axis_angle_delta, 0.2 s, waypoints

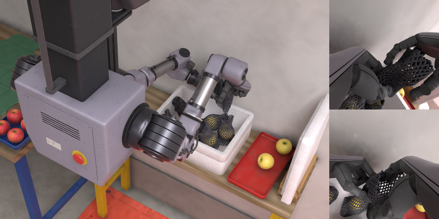R 608 -173 220, -9 26 -96, 97 -21 -15, 68, tips 15 6 124, 24 87 125, 5 91 125, -11 40 66, -27 37 60. L 613 -154 186, -49 -82 -31, -87 48 12, 6, tips 15 -34 124, 21 -54 125, 5 -55 125, -11 -40 65, -27 -38 59. Base. Camera -654 -622 1376, 63 36 -69, 52 -85 3

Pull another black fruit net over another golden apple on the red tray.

right position: 0.0 0.0 0.1; gripper: 4.9; thumb: 0.0 1.1 0.0; index: -0.1 -1.1 0.0; middle: 0.0 -1.1 0.0; ring: 0.0 0.0 0.0; little: 0.0 0.0 -0.1
left position: 0.0 0.0 0.1; rotation: -0.17 0.98 -0.09 0.6; gripper: 0.5; thumb: 0.0 0.0 0.0; index: 0.0 0.1 0.0; middle: 0.0 0.0 0.0; ring: 0.0 -0.1 -0.1; little: 0.0 0.0 -0.1
base: 0.0 0.0 0.0
